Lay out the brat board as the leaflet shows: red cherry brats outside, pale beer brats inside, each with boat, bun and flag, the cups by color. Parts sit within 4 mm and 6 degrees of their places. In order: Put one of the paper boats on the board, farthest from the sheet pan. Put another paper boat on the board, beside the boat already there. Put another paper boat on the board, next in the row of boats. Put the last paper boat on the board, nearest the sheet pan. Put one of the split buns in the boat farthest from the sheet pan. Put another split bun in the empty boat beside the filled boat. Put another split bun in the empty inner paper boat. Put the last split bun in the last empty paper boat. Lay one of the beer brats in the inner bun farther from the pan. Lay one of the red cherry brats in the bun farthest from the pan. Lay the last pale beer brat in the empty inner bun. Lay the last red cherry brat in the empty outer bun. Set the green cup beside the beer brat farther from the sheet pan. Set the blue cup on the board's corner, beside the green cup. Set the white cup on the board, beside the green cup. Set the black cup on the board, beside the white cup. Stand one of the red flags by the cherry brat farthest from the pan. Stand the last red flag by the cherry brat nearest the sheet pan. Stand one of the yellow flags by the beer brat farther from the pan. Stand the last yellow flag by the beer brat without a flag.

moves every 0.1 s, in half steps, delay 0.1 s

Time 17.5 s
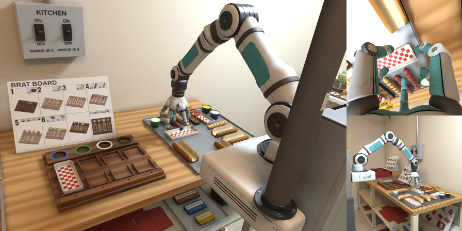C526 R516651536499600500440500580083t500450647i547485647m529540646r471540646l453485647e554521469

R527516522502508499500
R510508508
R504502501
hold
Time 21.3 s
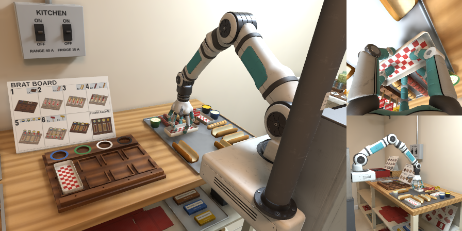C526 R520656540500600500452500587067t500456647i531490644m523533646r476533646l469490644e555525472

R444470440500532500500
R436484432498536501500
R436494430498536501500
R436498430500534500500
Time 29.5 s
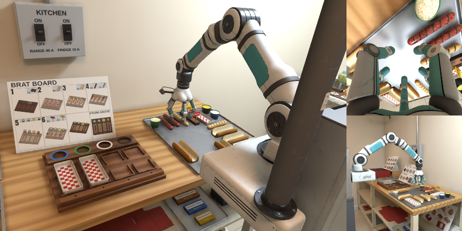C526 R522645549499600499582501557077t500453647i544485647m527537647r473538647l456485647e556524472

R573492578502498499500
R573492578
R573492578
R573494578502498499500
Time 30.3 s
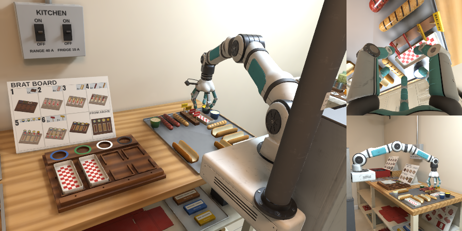C526 R554645584500600500581500559077t500453647i544485647m527537647r473538647l456485647e571545488

R526548526
R511534509
R502516499
hold
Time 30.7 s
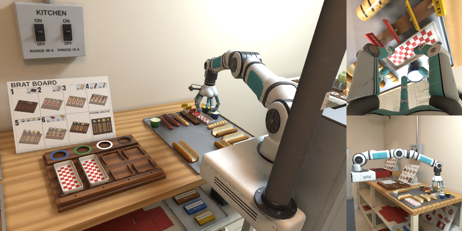C526 R559654590500600499580501559077t500453647i544485647m527537647r473538647l456485647e574562493

hold
hold
R499498498
hold
R499504498
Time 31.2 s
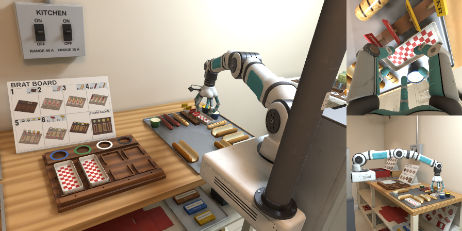C526 R558655590500600500580500559077t500453647i544485647m527537647r473538647l456485647e574562493

R499514498
R499524496
R499532496
R499530498502500499500
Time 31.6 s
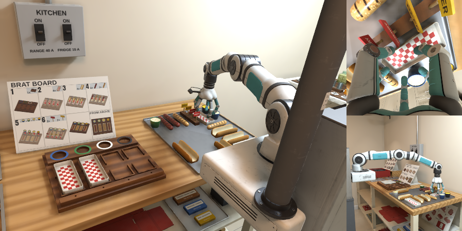C526 R558660589500600500580500559077t500453647i544485647m527537647r473538647l456485647e574566494

R499520498
R501514496
R501514498
R501510498
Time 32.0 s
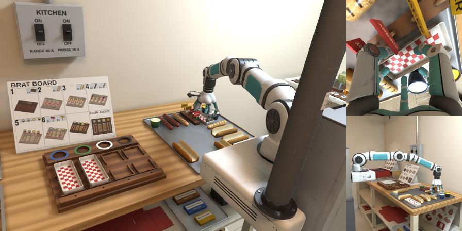C526 R558664590500600500580500559077t500453647i544485647m527537647r473538647l456485647e573569494

hold
hold
hold
Rt500504500i497501500m498497500r502497500l503501500
Rt500507500i493502500m496494500r504494500l507502500
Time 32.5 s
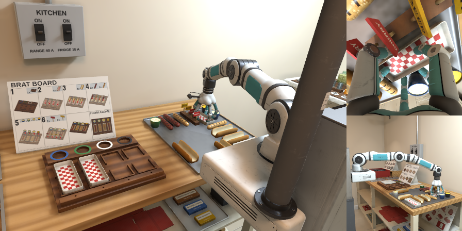C526 R558665590500600500580500559077t500454647i544485647m527537647r473538647l456485647e573569494

Rt500507500i490503500r506492500l510503500
Rt500500499i495502500m500500499r500499500l505502500
Rt500500499i495502500m501500499r499501499l505502500
Rt500506498i498501499m497495498r503495498l502501499
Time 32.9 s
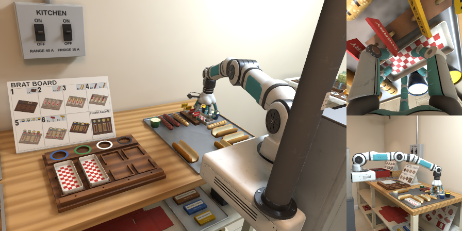C526 R558665590500600500580500559070t500456647i536488647m525535647r475535647l464488647e573569494

Rt500510498i493502497m494491498r506491497l507502497
Rt500510498i493502497m493490497r507490497l507502497
Rt500510498m494491498
Rm496492498r503492498
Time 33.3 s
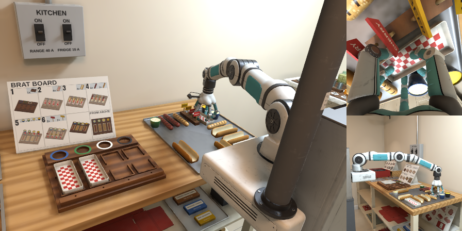C526 R558665590500600500580500559067t500456647i531490644m523534646r477533646l469490644e573569494

Rm498492499r501493499
hold
hold
Rm500492498r500493498
hold
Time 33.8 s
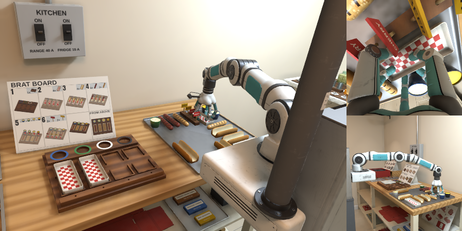C526 R558665590500600500580500559065t500456647i528491644m522532646r478532646l472491644e573569494

R499498496r500492498
hold
R499498496m501491498r499492499
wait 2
R501484498
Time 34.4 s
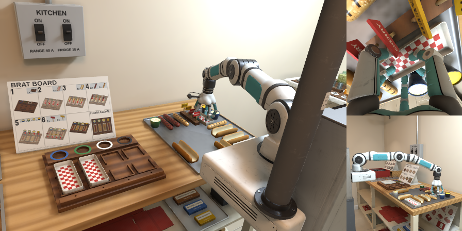C526 R558665589500600500580500559065t500456647i528491644m522532646r478532646l472491644e573569494

R501468498
R501446498
R501430496
R499412496
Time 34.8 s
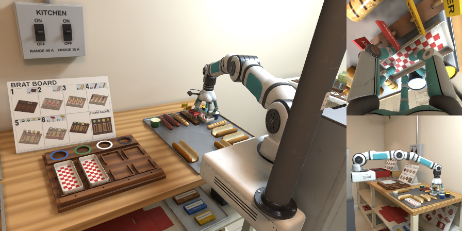C526 R558659589500600500580500559065t500456647i528491644m523532646r478531646l472491644e573564493

R495402491500502500500
R480408470
R463426446
R447458427498502499500
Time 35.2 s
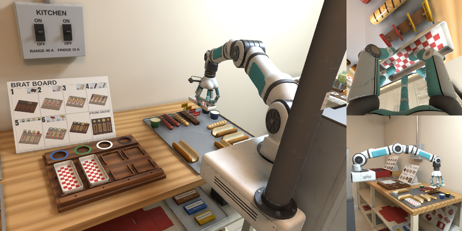C526 R556640587500600501581500559065t500456647i528491644m523532646r478531646l472491644e573548490

R440488417
R437506413
R439508413
R439510413501502502500
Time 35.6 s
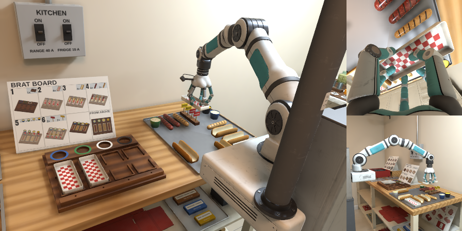C526 R541636568501600500581499558065t500456647i528491644m523532646r478531646l472491644e566527478

R440510415
R440510415498502501500
R438512415
R437512413
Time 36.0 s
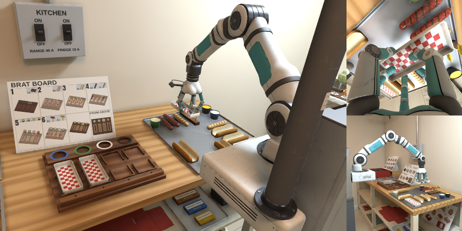C526 R529638551500600501582499557065t500456647i528491644m523532646r478531646l472491644e561520471

R439510413500502500500
R440510415
R440510415
R440510415498502501500
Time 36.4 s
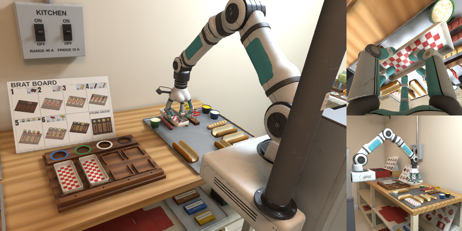C526 R515641532501600501583499556065t500456647i528491644m523532646r478531646l472491644e555514463

R440512415
R440510417
R442510414
R442512414499502502500
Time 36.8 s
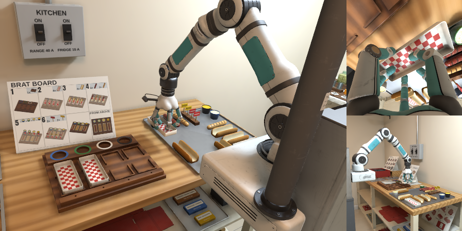C526 R501644514501600500583499555065t500456647i528491644m523532646r478531646l472491644e548512455

R440512417
R440510417
R440510415500502500500
R440510415
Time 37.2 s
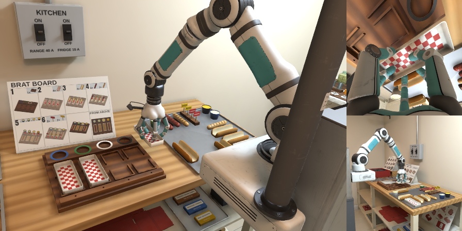C526 R487647495500600500584500555065t500456647i528491644m523532646r478531646l472491644e541511447

R440510415
R442512416
R442512416499502502500
R444516422
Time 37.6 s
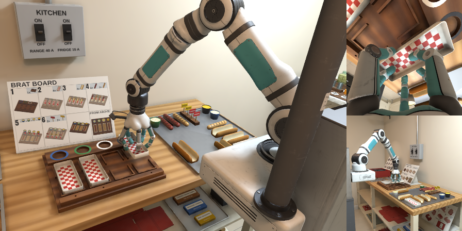C526 R473649476501600500584499554065t500456647i528491644m523532646r478531646l472491644e533513439

R451518433
R468520453
R484518473
R495512489
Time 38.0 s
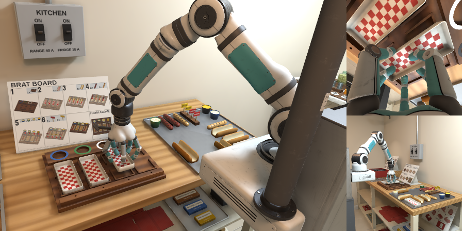C526 R462654462500600500585500553065t500456647i528491644m523532646r478531646l472491644e526516434

hold
hold
hold
hold
hold
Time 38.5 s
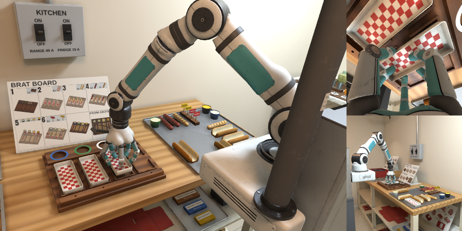C526 R461656461500600500585500553065t500456647i528491644m523532646r478531646l472491644e525518433

R504498501
hold
R504496501
hold
hold
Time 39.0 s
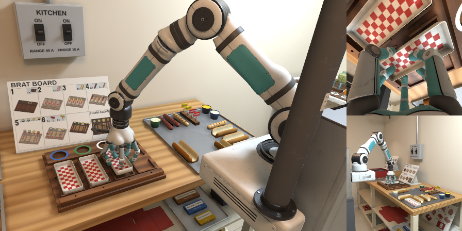C526 R462655461500600500585500553065t500456647i528491644m523532646r478531646l472491644e525517433

R501506502
R501514504500498500500
R501518502
R502518499
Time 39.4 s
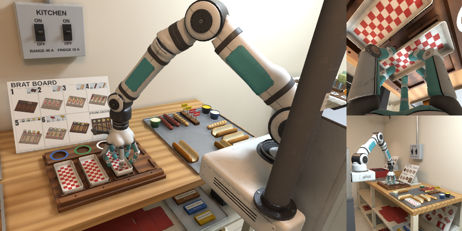C526 R462658461500600500584500554065t500456647i528491644m523532646r478531646l472491644e524519434

R502516499
R502512499t500509498m500494499r500495499
Rt500503499m500498500r500498500
Rt500499500m501500500r499500500
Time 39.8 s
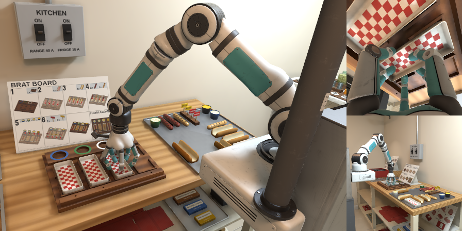C526 R461661461500600500584500554065t500456647i528491644m523532646r478532646l472491644e523521435

Ri501500500m501500500r499500500l499500500
Ri502499500m501501500r499501500l498499500
Rt500500499m501501500r499501500
Rt500498500i504499501m502502500r498502500l496499501
Rt500494500i510497502m505506500r494506500l490497502
Rt500495500i513496502m505505500l487496502
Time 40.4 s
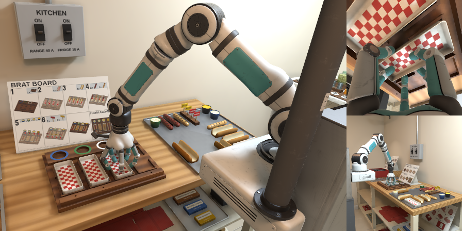C526 R461661461500600500584500554072t500452647i531490644m524535647r477534646l469490644e523521435

Rt500499499i511496502m503503500r496504500l489496502
Rt500502499i508498501l492498501
Rt500503500
hold
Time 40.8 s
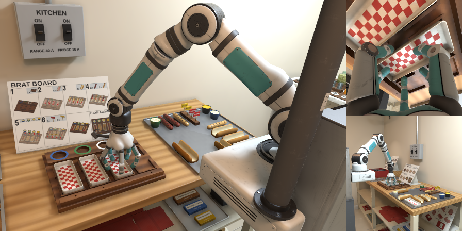C526 R461661461500600500584500554081t500451647i545486646m528539647r472539646l455486646e523521435

hold
R504484499i501499500m501501500l499499500
R507470502t500502500i499500500m499498500r501499500l501500500
R527462509500506500500t500506500i495501500m497495500r503496500l505501500
R552462517500512500500t500509500i492503500m495493500r505493500l508503500
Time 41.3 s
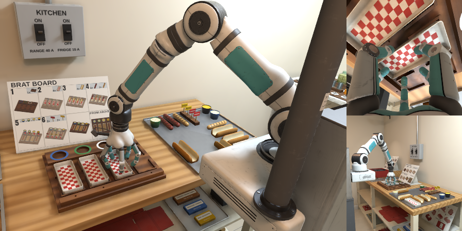C526 R462658462500600500584500554080t500452647i545485646m528539647r472539646l455485646e524519434

R576472529500520500500t500510500i490503500m494491500r506491500l510503500
R595486536500526500500t500511500i489504500m493491500r507491500l511504500
R602494539500530500500t500511500i489503500m493490500r507490500l511503500
R601496537501530498500t500511500i489504500m493491500r507490500l511504500
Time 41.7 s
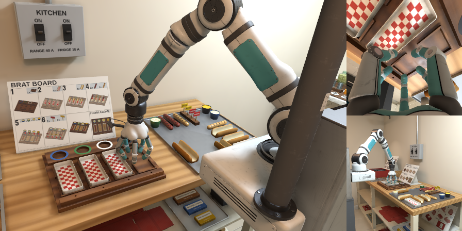C526 R480653469499600500592501538054t500465647i533489646m521528647r479529647l466489646e536509437

R601496537501530498500t500506500i496501500m497496500r503496500l504501500
R601498537500530500500t500504500i496502500m497496500r503496500l504502500
R601498537500532500500t500504498i496501498m497496498r503496498l504501498
R602496539499530498500t500501500i499500500m499499500r501499500l501500500
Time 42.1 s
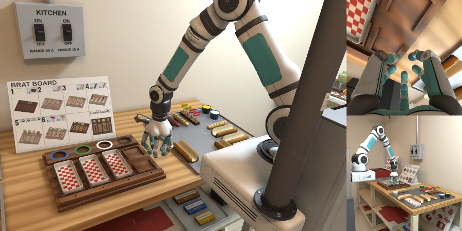C526 R502652477499600500599501516037t500474647i526492646m516522647r484522647l474492646e547504442

R602496539501530498500i499500500r500499500l501500500
R601498537501530498500i500500501m500501501l500500501
R601498537500530500500
R601496537500530500500
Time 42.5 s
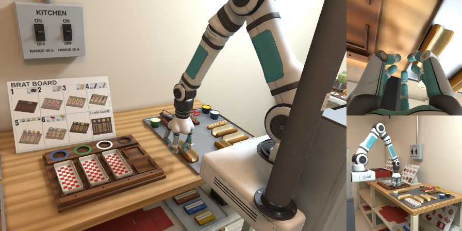C526 R521652484500600500600500495035t500475647i525492646m515521647r485520646l475492646e555502445

R602498539501530498500
R602498539501530498500
R602498539501530498500
R601498537501530498500
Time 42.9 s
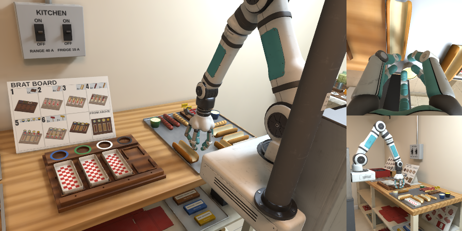C526 R543652493500600500596500472035t500474647i525492646m515521647r485520646l475492646e566500449

R599498537500532500500
R600496539500532500500
R602496539501530498500
R601498537501530498500
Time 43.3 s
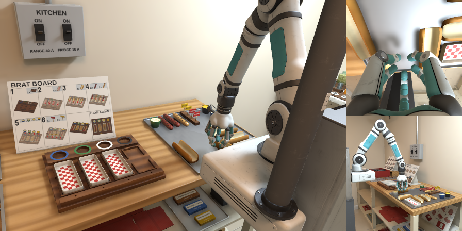C526 R565652501499600499587500450035t500474647i525492646m515521647r485520646l475492646e577500453

R601498537499530498500
R600498539499530498500
R600498539501530498500
R599498537501530498500
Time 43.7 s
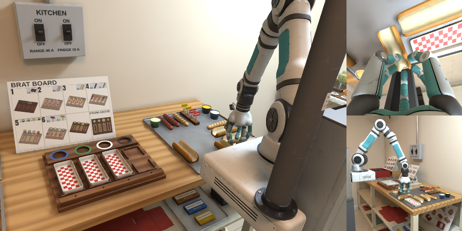C526 R587651510500600499573500431035t500474647i525492646m515521647r485520646l476492646e587502457

R594502535501528498500
R583508531499524498500
R558514522500516500500
R532516512502508499500
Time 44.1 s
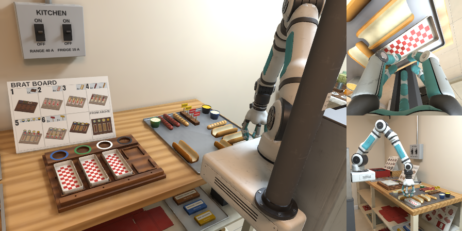C526 R608652518500600499557499418035t500474647i525492646m515521647r485520646l476492646e597506461

R511510503
R502502499
hold
hold
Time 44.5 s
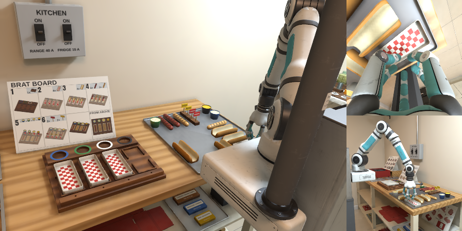C526 R612655520500600500554500416035t500474647i525492646m515521647r485520646l476492646e600508463

hold
hold
R499498496
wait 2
R499498498
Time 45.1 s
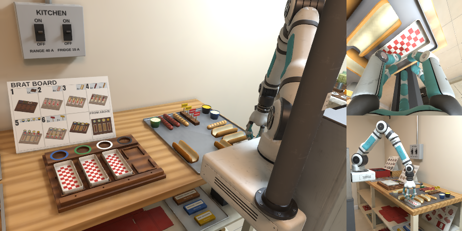C526 R612655519500600500554500416035t500474647i524492646m515521647r485520646l476492646e600508463

hold
R499500498
R498512499500502500500
R498524499
R498532499
R500534500
